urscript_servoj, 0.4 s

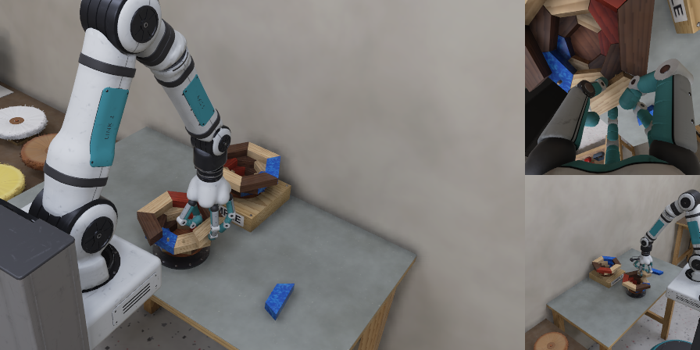R joints 4 16 134 0 30 89, 435 -23 129, 0 0 -100, -6 -100 0, 42, tips 0 -26 153, 26 -8 108, 18 25 150, -18 26 150, -25 -9 108. Torso joints 756. Base. Camera -457 -633 1048, 72 38 -58, 52 -85 8
servoj([0.0648, 0.2847, 2.3310, 0.0013, 0.5199, 1.5601])
rq_move(187)
set_thumb([0.000, -0.026, 0.153])
set_index([0.026, -0.008, 0.108])
set_middle([0.018, 0.025, 0.150])
set_ring([-0.018, 0.026, 0.150])
set_little([-0.025, -0.009, 0.108])
set_torso([0.756])
set_base([0.000, 0.000, 0.0000])

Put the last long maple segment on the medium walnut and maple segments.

servoj([0.0519, 0.2890, 2.3312, 0.0025, 0.5143, 1.5719])
rq_move(210)
set_thumb([0.000, -0.022, 0.152])
set_middle([0.017, 0.022, 0.150])
set_ring([-0.016, 0.023, 0.149])
set_little([-0.026, -0.009, 0.109])
